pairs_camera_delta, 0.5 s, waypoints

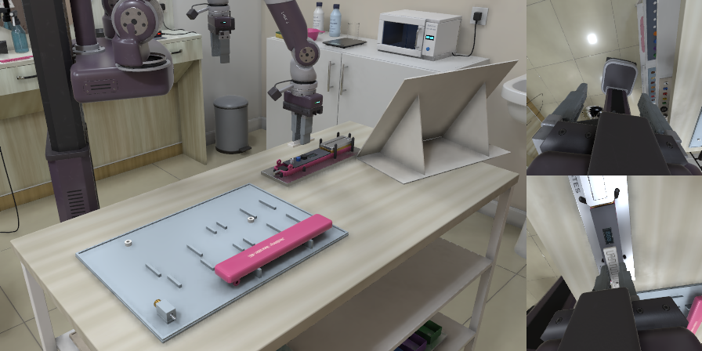R 100 -99 1301, -1 90 43, 68 32 -66, 19. L -135 -377 1560, 0 90 43, 34 41 -85, 94. Base. Camera 572, 0 -90 -43

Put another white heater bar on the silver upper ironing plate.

R: position x=+90 y=-35 z=+76 rotation rx=+0.2 ry=+0.6 rz=-0.1 grip=-18 | L: position x=+0 y=+0 z=+0 | base forward=+0 left=+0 turn_left=+0.0
